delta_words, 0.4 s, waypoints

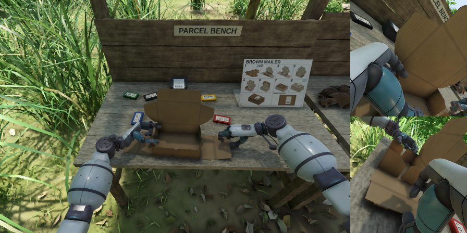R 268 740 529, -37 92 9, -90 -38 22, 19, tips 23 30 134, 26 84 136, 9 55 93. L -96 685 546, 98 19 -5, -5 1 -100, 49, tips 23 -10 153, 21 -105 155, 9 -54 93. Base. Head 0 46. Camera 766, 0 72 70, 100 0 0

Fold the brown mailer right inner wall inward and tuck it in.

R left 16 up 25 away 3 tipaway 4 tipleft 15 close 9t502509497i500499500m500500499 L down 14 near 3 tipnear 1 tipright 1 open 5t488504498i496498499m500500500 B500500500 E499500
